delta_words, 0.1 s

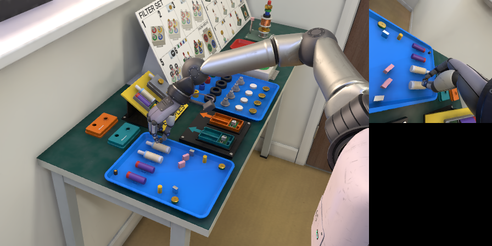R -26 643 788, -1 100 0, -88 0 -47, 0, tips 12 30 105, 14 49 106, 5 37 57, -8 35 50. Base. Camera 697, 3 60 80, 100 -6 0

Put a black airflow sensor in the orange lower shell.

R right 70 away 41 cw 18 tipleft 1t502505498i500495499m500500500r500500501 B500500500
